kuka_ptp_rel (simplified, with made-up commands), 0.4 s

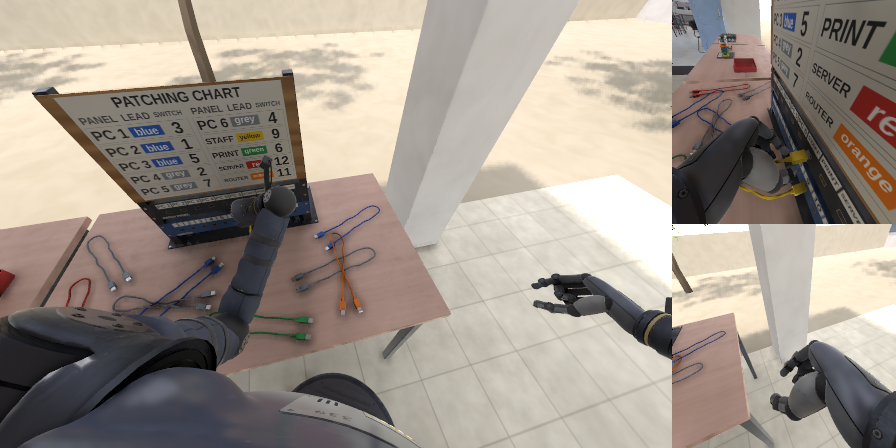R joints -12 41 25 118 73 -69 25, 449 -335 992, 9 64 -77, 99 -14 0, 17, tips 15 25 124, 15 69 126, 6 43 74, -10 40 66, -22 39 60. L joints 14 11 -1 110 -44 -107 116, 501 425 963, 56 34 -75, 52 -85 0, 9, tips 15 -30 124, 15 -64 125, 7 -43 74, -10 -40 66, -22 -39 59. Torso joints 754. Base. Head 18 50. Camera 124 24 1461, 61 20 -76, 31 -95 0

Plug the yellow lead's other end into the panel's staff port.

L: PTP_REL {A1 -0.06, A2 0.07, A3 0.12, A4 0.04, A5 0.09, A6 0.07, A7 -0.04}
L: GRIP(1.9)
L: SET_thumb({thumb_x 0.5, thumb_y -3.6, thumb_z -0.1})
L: SET_index({index_x -0.5, index_y 4.9, index_z 0.2})
